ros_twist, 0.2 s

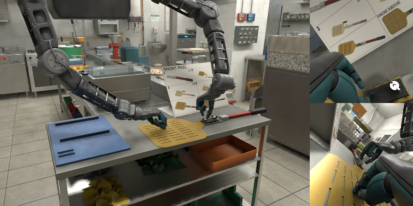R 184 246 12, 24 48 -84, 18 83 53, 0, tips 15 51 122, 25 53 126, 6 54 127, -10 42 59. L 250 470 53, -1 1 -100, 100 6 -1, 9, tips 15 -30 125, 15 -64 125, 7 -44 74, -10 -40 66. Base. Camera 1094 -365 484, -81 51 -30, 53 85 -1

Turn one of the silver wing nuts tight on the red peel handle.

right_twist: {linear: {x: 0.000, y: 0.000, z: 0.000}, angular: {x: 0.00, y: 0.00, z: 0.00}}
right_gripper: {position: 0.000}
right_thumb: {thumb_x: 0.000, thumb_y: 0.000, thumb_z: 0.000}
right_index: {index_x: 0.000, index_y: 0.000, index_z: 0.000}
right_middle: {middle_x: 0.000, middle_y: 0.000, middle_z: 0.000}
right_ring: {ring_x: 0.000, ring_y: 0.000, ring_z: 0.000}
left_twist: {linear: {x: 0.001, y: -0.001, z: 0.006}, angular: {x: 0.02, y: 0.00, z: 2.20}}
left_gripper: {position: 0.009}
left_thumb: {thumb_x: 0.000, thumb_y: 0.000, thumb_z: 0.000}
left_index: {index_x: 0.000, index_y: 0.000, index_z: 0.000}
left_middle: {middle_x: 0.000, middle_y: 0.000, middle_z: 0.000}
left_ring: {ring_x: 0.000, ring_y: 0.000, ring_z: 0.000}
cmd_vel: {linear: {x: 0.000, y: 0.000}, angular: {z: 0.00}}
